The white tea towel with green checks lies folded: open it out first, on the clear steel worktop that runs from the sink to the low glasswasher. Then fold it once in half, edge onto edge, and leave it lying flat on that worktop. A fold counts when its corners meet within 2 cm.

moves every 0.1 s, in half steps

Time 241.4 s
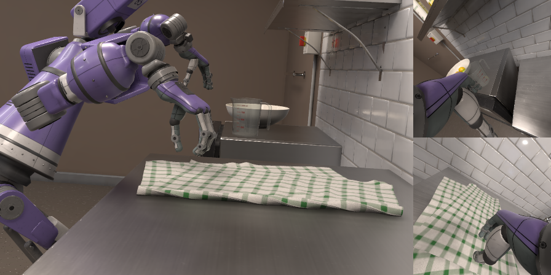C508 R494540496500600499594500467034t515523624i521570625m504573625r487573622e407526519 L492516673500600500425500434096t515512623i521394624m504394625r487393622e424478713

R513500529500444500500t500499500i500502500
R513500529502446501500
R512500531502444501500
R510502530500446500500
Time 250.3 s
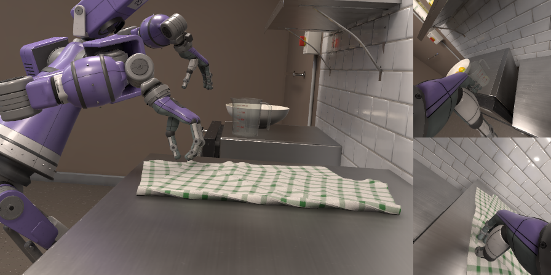C508 R489551528505600492598494480016t515532624i521562625m504563625r487563622e392523526 L492516673500600500425500434096t515512623i521394624m504394625r487393622e424478713

R500512500
R500508500
R500504500
R500504500
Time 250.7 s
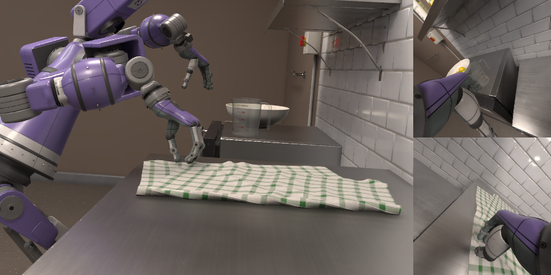C508 R490552528505600492598494480016t515532624i521562625m504563625r487563622e391524527 L492516673500600500425500434096t515512623i521394624m504394625r487393622e424478713

R501504498
hold
R500502500
Ri499500500
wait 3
R500504500500502500500t500499501
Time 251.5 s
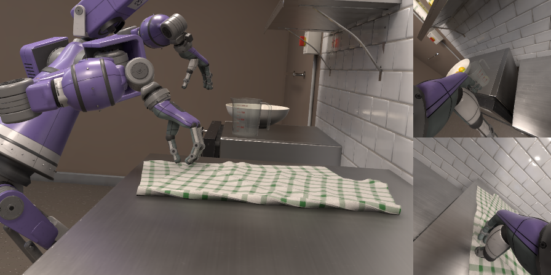C508 R490553528505600492598494480016t515532624i521562625m504563625r487563622e392524527 L492516673500600500425500434096t515512623i521394624m504394625r487393622e424478713

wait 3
Ri501500500
Rt501498500
hold
hold
R501502498502502501500t501495500i500503500m500503500r500503500
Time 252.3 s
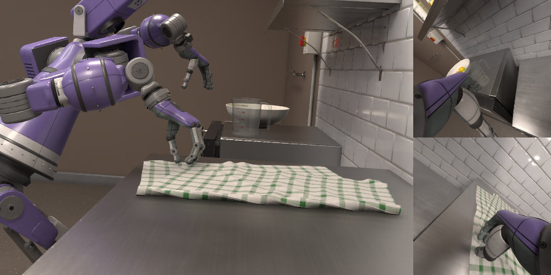C508 R490553528504600492598494479016t515532624i521562625m504563625r487563622e392524527 L492516673500600500425500434096t515512623i521394624m504394625r487393622e424478713

R502502497501506503500t501494500i500504500
R505504496501510503500t501493500i500505500m500503500r500504500
R507502497501510503500t500492500i500507500m500503500r500504500
R507502497501508503500t500491501i499507500m500504500r500504500
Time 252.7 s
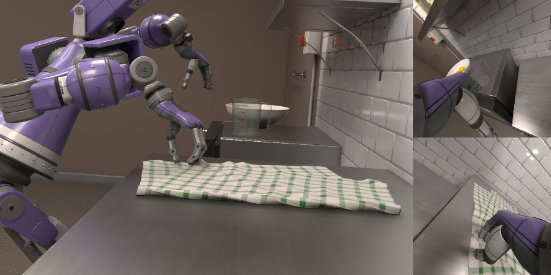C508 R491553527502600492596496473027t516525624i521568625m504567625r487568622e394523525 L492516673500600500425500434096t515512623i521394624m504394625r487393622e424478713

R507502497500508500500t500490501i499508500m500505500r500504500
R507502497500508500500t500491501i499508500m500505500r500504500
R507504497501506503500t500490500i500504500m500505500r500505500
R507504497501504503500t500492500i501500500
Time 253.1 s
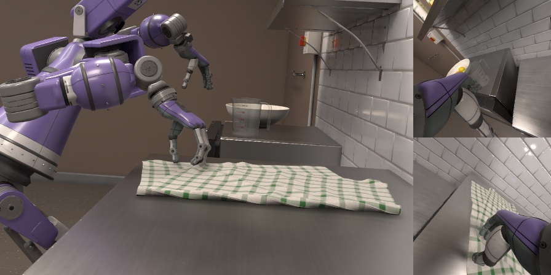C508 R492553526500600493595498468042t515517624i520576625m504573625r487573622e397523523 L492516673500600500425500434096t515512623i521394624m504394625r487393622e424478713

R504502498500502500500
Ri500500501
Rt500506500i500499500m500499500r500495500
Rt501513499i500496500m500497500
Rt501519497i500493498m500496499
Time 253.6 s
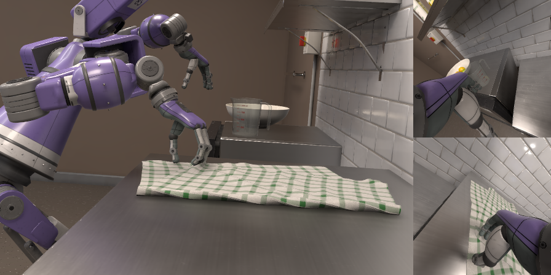C508 R492553526500600493595498467039t515519624i521574625m504573625r487571622e397523523 L492516673500600500425500434096t515512623i521394624m504394625r487393622e424478713

Ri500493499m500496499r500497500
Rt500507499m500496499r500497500
Rt500502500i500497500m500497500r500496500
Rt500498501i500499500
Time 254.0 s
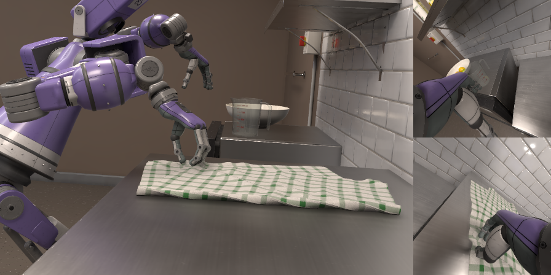C508 R492553526500600493595497467020t516532622i521567624m504568624r487567622e397523523 L492516673500600500425500434096t515512623i521394624m504394625r487393622e424478713

Rt500497501m500499501r500497500
Rr500497500
Rt500497501i500501501
R500498500t500497501
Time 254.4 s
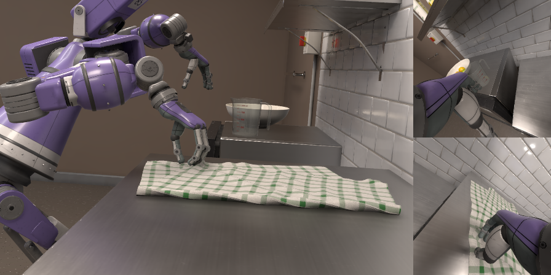C508 R492553526500600493595497468022t516530623i521567625m504567625r487563622e397523523 L492516673500600500425500434096t515512623i521394624m504394625r487393622e424478713

R502488501t500496501i500502501m500502500r500503500
R504476500t500496501i500502500m500503500r500505500
R514476499504492500500t500492500i500506500m500507500r500510500
R529480499508484502500r500509500
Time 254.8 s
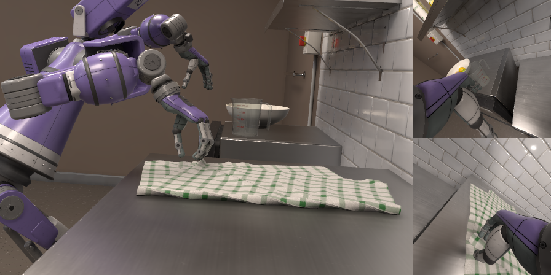C508 R494549526500600495596498471034t515523624i521572625m504571625r487571622e399521522 L492516673500600500425500434096t515512623i521394624m504394625r487393622e424478713

R539484498510480503500t500495500
R539490498510480503500
R526494499508486502500
hold
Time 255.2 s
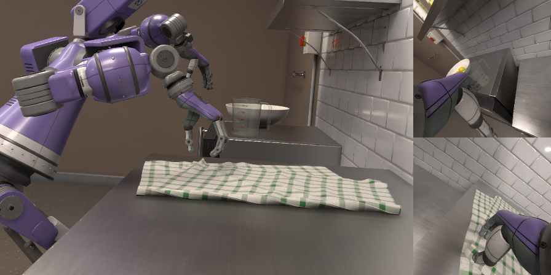C508 R501547526498600501599502483039t515520624i521574625m504574625r487575622e407518518 L492516673500600500425500434096t515512623i521394624m504394625r487393622e424478713

hold
hold
R497512501499500497500
R497524501498500496500
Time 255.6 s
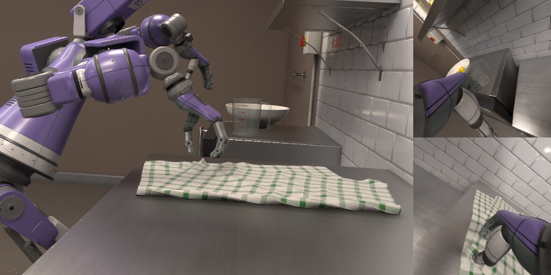C508 R501548526499600500599501483039t515519624i521574625m504574625r487575622e406519518 L492516673500600500425500434096t515512623i521394624m504394625r487393622e424478713

R495528501499500495500
R496524502
R498516503499500497500
hold
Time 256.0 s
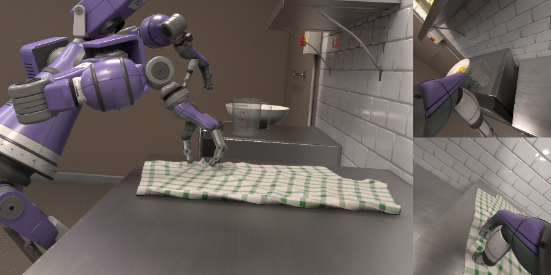C508 R500552526502600500599498483039t515519624i521574625m504574625r487575622e404523520 L492516673500600500425500434096t515512623i521394624m504394625r487393622e424478713

hold
Rt500503500i500497500m500498500r500496500
Rt500505500i500495500m500496500r500494500
Ri500495500m500496500
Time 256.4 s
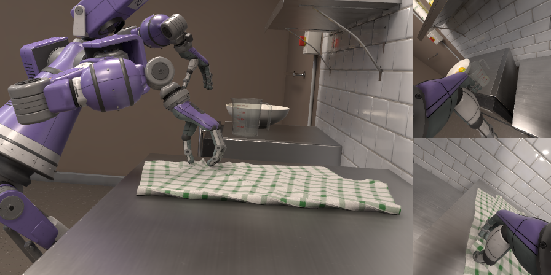C508 R500552526502600500599498483033t515523624i521571625m504571625r487570622e404523520 L492516673500600500425500434096t515512623i521394624m504394625r487393622e424478713

Rt500501500i500499500m500499500r500496500
Rt500507499i500496499m500498500r500496500
Rt500501500i500498500r500500499
Rt500505499i500496499r500497500
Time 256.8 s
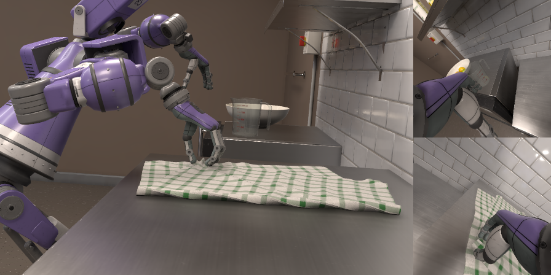C508 R500552526502600500599498483026t515527624i521567625m504569625r487567622e404523520 L492516673500600500425500434096t515512623i521394624m504394625r487393622e424478713

Rt501513497i500492498m500496499r500497500
Rt500501500i500499500m500499500r500498500
Rt500509498i500496499m500497499r500497500
Rt499497502i500501502m500497501r500497500
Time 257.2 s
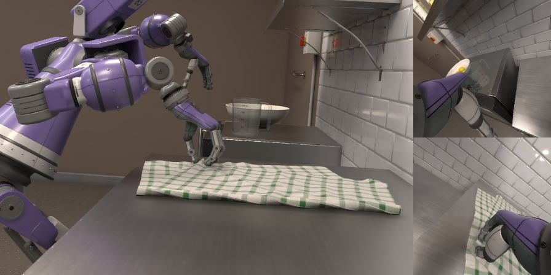C508 R500552526502600500599498483015t516534622i521563624m504566624r487564622e404523520 L492516673500600500425500434096t515512623i521394624m504394625r487393622e424478713

Rt499499502i500499501
Rt499498502i500499501m500497501
Rt500505499i500496499m500498499r500496500
Rt502516494i499490497m500495498r500496500
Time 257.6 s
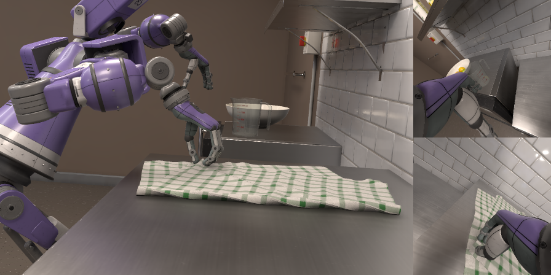C508 R500552526502600500599498483011t515535624i521560625m504562625r487560622e404523520 L492516673500600500425500434096t515512623i521394624m504394625r487393622e424478713

Rt500504500i500496500m500495500r500495500
Rm500497501r500494500
Ri500499501m500497501r500494500
Rt500501501i500497501m500495500r500494500
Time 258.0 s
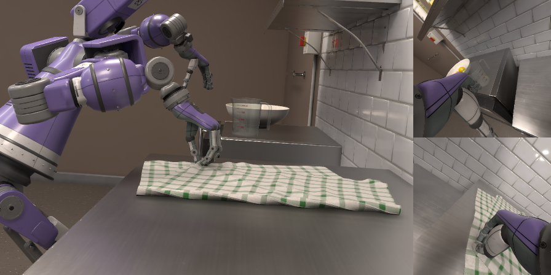C508 R500552526502600500599498483005t515538624i521557625m504558625r487553622e404523520 L492516673500600500425500434096t515512623i521394624m504394625r487393622e424478713

Rt500503500i500496500m500495500r500494500
Rt500504500i500495500m500495500r500495500
Rt500505500i500494500m500494500
Rt500506500i500494499m500494499
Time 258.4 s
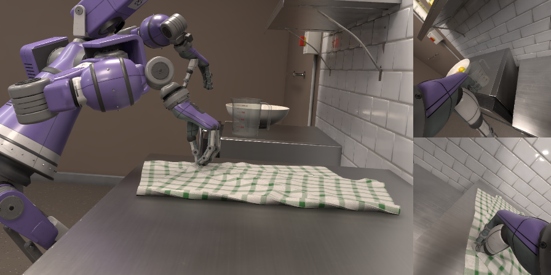C508 R500552526502600500599498483000t515539625i521553626m504553627r487548622e404523520 L492516673500600500425500434096t515512623i521394624m504394625r487393622e424478713

Ri500493498m500493499
Rt501512496i499492497m500495497
Rt502525490i498484494m501492496
Rt504536481i497478490m501488493
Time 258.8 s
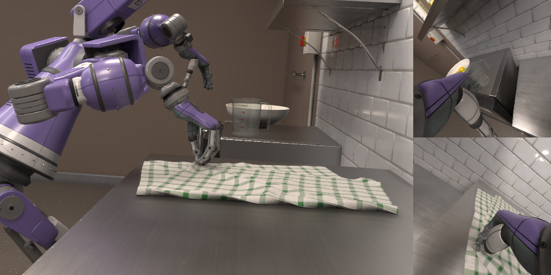C508 R500552526502600500599498483000t515540625i520552626m504551626r487547622e404523520 L492516673500600500425500434096t515512623i521394624m504394625r487393622e424478713

Rt505537480i498477489
Rt505537481
hold
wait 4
R498490499
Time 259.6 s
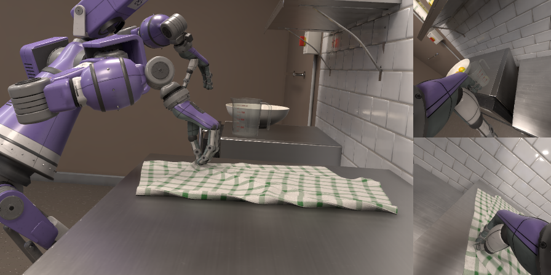C508 R500552526502600500599498483000t515542625i522552626m502549625r487547622e404523520 L492516673500600500425500434096t515512623i521394624m504394625r487393622e424478713

R496476500
R491462499
R488458497
R492472498
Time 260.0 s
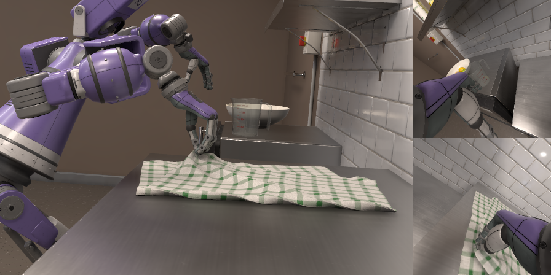C508 R499546526502600500599498483000t515542625i522552626m502549625r487547622e403519519 L492516673500600500425500434096t515512623i521394624m504394625r487393622e424478713

hold
R500500500
hold
hold
R487480494500494500500
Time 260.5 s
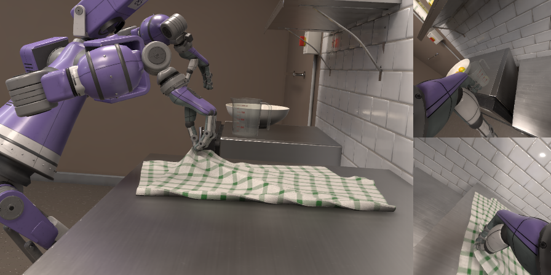C508 R498544526502600500599498483000t515542625i522552626m502549625r487547622e403519519 L492516673500600500425500434096t515512623i521394624m504394625r487393622e424478713

R471450487500486500500
R455436482500480500500
R446438481500478500500
R437452485502474501500e466502517
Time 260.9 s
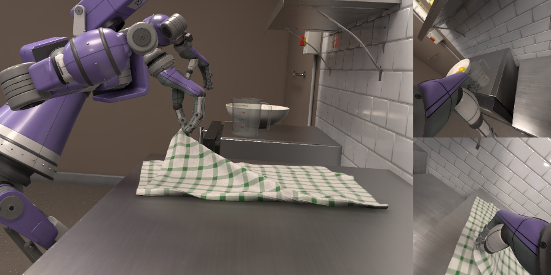C508 R489532523502600500600498496000t515542625i522552626m502549625r487547622e397515521 L492516673500600500425500434096t515512623i521394624m504394625r487393622e424478713

R424466491502470501500e472532523
R423496503500468500500e473556528
R428528515499468502500i497477489e469556535
R445548525501476503500
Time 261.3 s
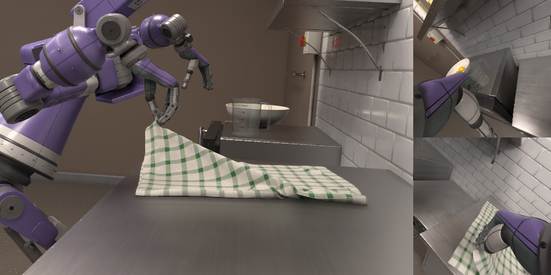C508 R473531523502600500598498519000t514542625i522552626m502549625r487547622e390525528 L492516673500600500425500434096t515512623i521394624m504394625r487393622e424478713

R466556529502484501500
R489558526
R505552522
R518548516499504502500
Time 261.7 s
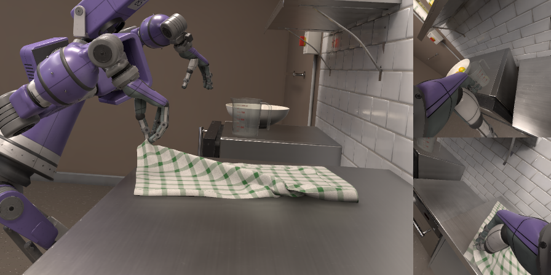C508 R470542529502600500596498526000t514542625i522552626m502549625r487547622e386534535 L492516673500600500425500434096t515512623i521394624m504394625r487393622e424478713

R528544508500510500500
R525532501500510500500
R513514501
hold
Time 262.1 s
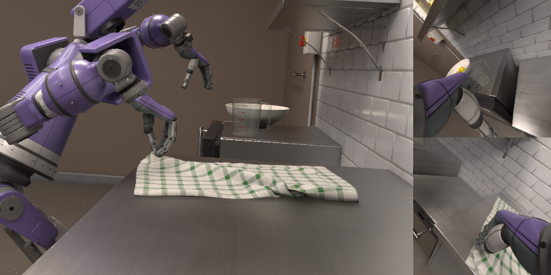C508 R474549530501600500598499521000t514542625i522552626m502549625r487547622e388537535 L492516673500600500425500434096t515512623i521394624m504394625r487393622e424478713

hold
hold
R502510501500502500500
R501520503
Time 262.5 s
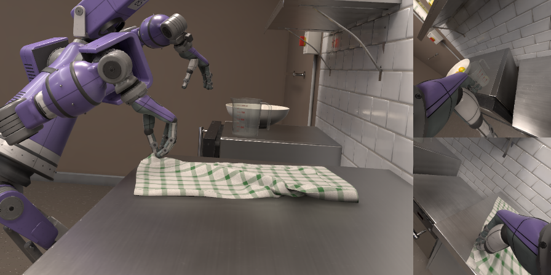C508 R474550530501600500598499520000t514542625i522552626m502549625r487547622e388538536 L492516673500600500425500434096t515512623i521394624m504394625r487393622e424478713

R496514502499502502500t504525488i498484493m502495497r500503500
R491506499t502512496i499492497m502499499
R488502497t501495499i499504499m502508500r500510500
R488500497t501499500i499499499m501503500r500504500
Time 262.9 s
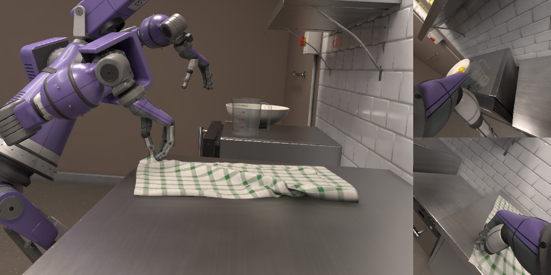C508 R472552530500600500598500519000t514541624i521555626m503553625r487553622e386538537 L492516673500600500425500434096t515512623i521394624m504394625r487393622e424478713

R490500497t501493500i499505499m501508500r500507500
R492500498t501487500i499510498m501511500r501508499
R494500499t501481499i499517498m501515500r501510499
Rt500486500i500514500m500513500r500513500e502506504
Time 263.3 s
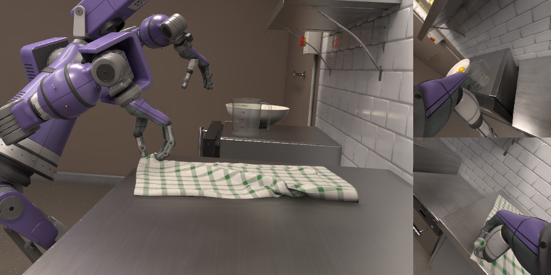C508 R471552529500600500598500519019t515529624i520564624m504564625r488561621e385538539 L492516673500600500425500434096t515512623i521394624m504394625r487393622e424478713

Rt500493500i501507501r500510501
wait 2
Rr500501500
R498500499
R490502501e497510510
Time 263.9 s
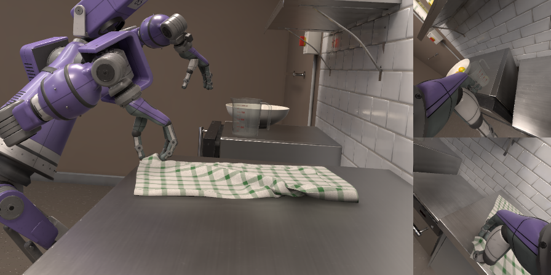C508 R471552529500600500598500520034t515522624i521571625m504571625r488571622e386539539 L492516673500600500425500434096t515512623i521394624m504394625r487393622e424478713

R479502504e493518519
R473502507e492522525
R473500507t500497500i500504500m500503500r500504500e494520522
R478490505t500496500m500504500e502518513
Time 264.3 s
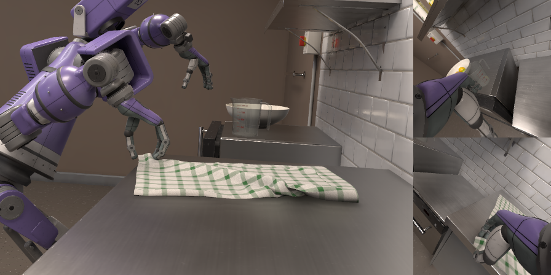C508 R465552530501600500598500519035t515522624i521571625m504572625r488572622e384543544 L492516673500600500425500434096t515512623i521394624m504394625r487393622e424478713

R485478502t500497500m500503500e513514498
R495466497t500494500i500506500m500505500r500505500e516496482
R501462494
R501474494
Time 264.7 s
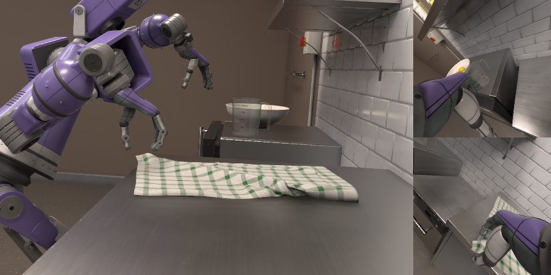C508 R464546530501600499598500519045t515517624i521577625m504577625r488577622e386543541 L492516673500600500425500434096t515512623i521394624m504394625r487393622e424478713

R501490498
R500498500
hold
R504500493500502500500t500504500i500497500m500497500r500497500
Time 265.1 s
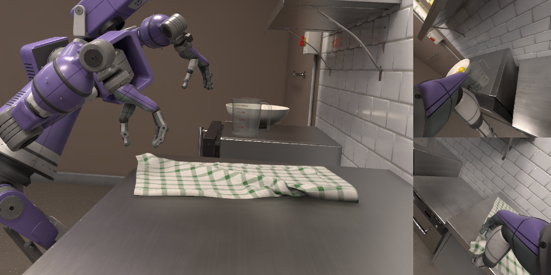C508 R464544530500600500598500519050t515515624i521579625m504579625r488579622e386542540 L492516673500600500425500434096t515512623i521394624m504394625r487393622e424478713

R523494462500512500500t500506500i500495500m500495500r500495500
R542488427500524500500r500495500
R552486410500530500500t500504500i500495500m500495500r500494500e541476452
R551488409500532500500t500504500i500496500m500495500e543480456
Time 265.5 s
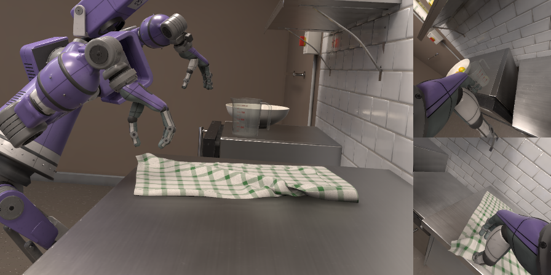C508 R471542517500600500600500505039t515520624i521574625m504574625r488574622e392538533 L492516673500600500425500434096t515512623i521394624m504394625r487393622e424478713

R544492417500538500500i500496500
R539494425498546499500t500507499i499496500
R531496434498550499500t500501500i500499500
R530498436498554499500t500505499i500497499m500498499
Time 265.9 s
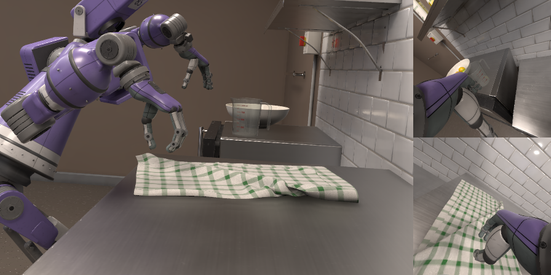C508 R480541500500600501596500473029t515526624i521570625m504570625r488571622e398533526 L492516673500600500425500434096t515512623i521394624m504394625r487393622e424478713

R529502438498556499500t500498500i500501500m500501500
R526502438498556499500i500501500m500501500
R523504439498556499500i500501501m500501501e535492481
R521506438498556499500t500499501
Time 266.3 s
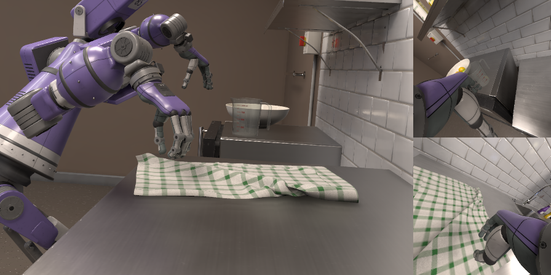C508 R485541487500600500577500437031t515524624i521570625m504570625r488571622e405530522 L492516673500600500425500434096t515512623i521394624m504394625r487393622e424478713

R518508443498556499500
R510508450496556500500
R505510454496556500500
R502510454497554498500
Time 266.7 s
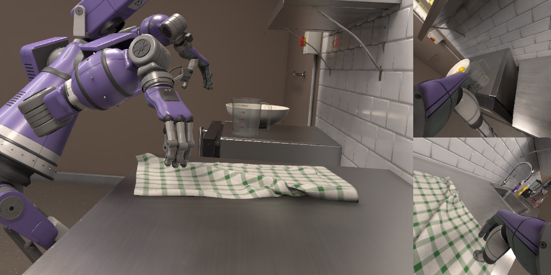C508 R488543476501600499546499411031t515524625i521570626m504570626r488571622e412529519 L492516673500600500425500434096t515512623i521394624m504394625r487393622e424478713

R502512454495554497500
R502512459494550499500
R501508475496532500500
R501502491
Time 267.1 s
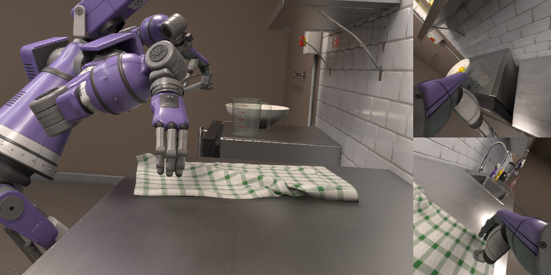C508 R488545467501600496513495401031t515524625i521570626m504570626r488571622e418528517 L492516673500600500425500434096t515512623i521394624m504394625r487393622e424478713

hold
hold
R499508502504500500500
R500518504508500502500
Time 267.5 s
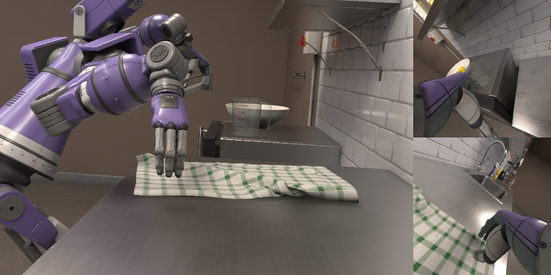C508 R488546467501600496512496401031t515524625i521570626m504570626r488571622e418528517 L492516673500600500425500434096t515512623i521394624m504394625r487393622e424478713

R501522505508500502500
R501520505507500500500
R500520504507500500500
R499520502506500501500
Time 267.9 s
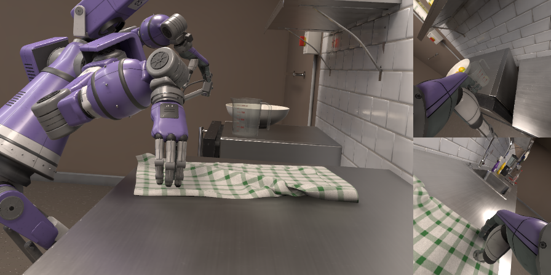C508 R488550469500600502512502401031t515524625i521570626m504570626r488571622e419530517 L492516673500600500425500434096t515512623i521394624m504394625r487393622e424478713

R501512494504500500500
R503504483
R502500478
R503500476
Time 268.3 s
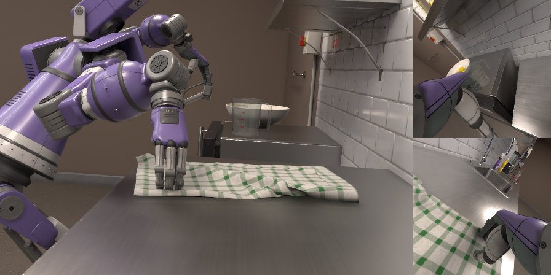C508 R488552466500600504512504401031t515524625i521570626m504570626r488571622e420529517 L492516673500600500425500434096t515512623i521394624m504394625r487393622e424478713

R503500476
R502500478
R503500480
R502500485
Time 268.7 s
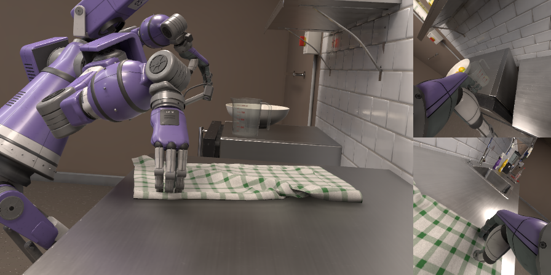C508 R489552461500600504512504401031t515524625i521570626m504570625r488571622e422528516 L492516673500600500425500434096t515512623i521394624m504394625r487393622e424478713

hold
hold
R500500500
hold
R500498500500498500500
